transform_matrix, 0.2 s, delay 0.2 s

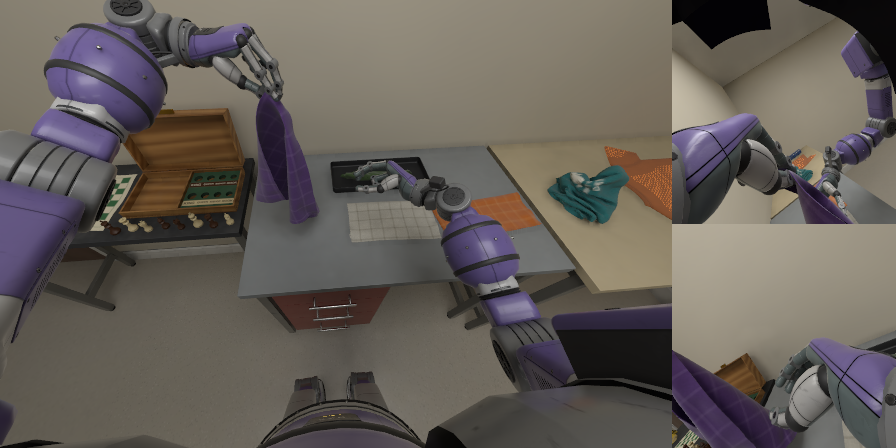R 487 -105 1016, 9 95 -31, 99 -7 8, 26, tips 15 26 124, 24 67 125, 6 67 125, -10 40 66. L 504 69 1231, -14 -65 -75, 16 73 -66, 0, tips 16 -39 125, 22 -49 125, 6 -48 125, -11 -43 56. Base. Head -5 55. Camera 72 -6 1425, 57 -5 -82, -9 -100 0
right matrix: -0.057 0.994 0.088 0.487 0.315 -0.066 0.947 -0.105 0.947 0.082 -0.309 1.016; gripper: 0.026; thumb: 0.015 0.026 0.124; index: 0.024 0.067 0.125; middle: 0.006 0.067 0.125; ring: -0.010 0.040 0.066
left matrix: -0.976 0.164 -0.142 0.504 0.217 0.730 -0.649 0.069 -0.003 -0.664 -0.748 1.231; gripper: 0.000; thumb: 0.016 -0.039 0.125; index: 0.022 -0.049 0.125; middle: 0.006 -0.048 0.125; ring: -0.011 -0.043 0.056
base: 0.000 0.000 0.000
head: -0.086 0.958

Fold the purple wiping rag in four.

right matrix: 0.025 0.996 0.091 0.482 0.257 -0.095 0.962 -0.106 0.966 0.000 -0.258 1.021; index: 0.023 0.068 0.125; middle: 0.006 0.068 0.125; ring: -0.010 0.040 0.065
left matrix: -0.948 0.240 -0.207 0.503 0.318 0.712 -0.626 0.066 -0.003 -0.659 -0.752 1.232; thumb: 0.018 -0.069 0.110; index: 0.019 -0.034 0.119; middle: 0.005 -0.034 0.117
